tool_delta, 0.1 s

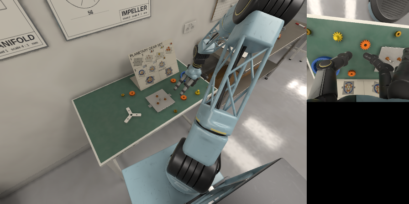R 273 751 729, -4 100 -4, -80 -6 -60, 31, tips 0 -28 176, 30 124 157, 0 26 178, -30 125 157. Camera 868, 0 79 61, 100 0 0

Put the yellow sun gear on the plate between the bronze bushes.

R518456502500500499499t500500500i500500500m500500500r500499501
